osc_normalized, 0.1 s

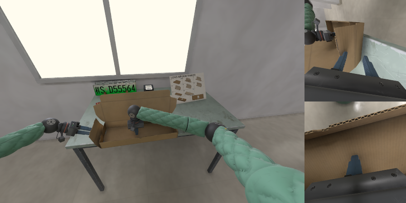R 730 28 875, 0 0 -100, -3 100 0, 0. L 721 345 950, 17 -81 -56, 19 58 -79, 48. Base. Camera 149 -8 1537, 83 -12 -55, -14 -99 0

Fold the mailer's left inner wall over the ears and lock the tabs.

[0.000, 0.000, 0.000, 0.000, 0.000, 0.000, 1.00, 0.017, -0.039, 0.003, -0.003, -0.012, -0.001, 0.01, 0.000, 0.000, 0.000]
